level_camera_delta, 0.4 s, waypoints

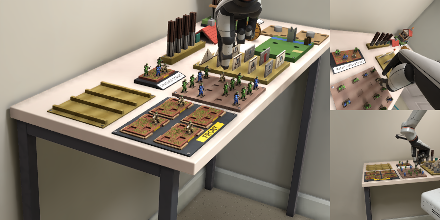R 172 432 1344, 1 100 3, -3 -3 100, 3, tips 21 49 177, 22 84 178, 9 62 105, -14 57 94, -31 56 84. Camera 501, 2 40 92, 100 -5 0

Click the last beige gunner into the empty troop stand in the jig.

R500533501500500500501t500500500i500501500m500500500r500500500l500500500
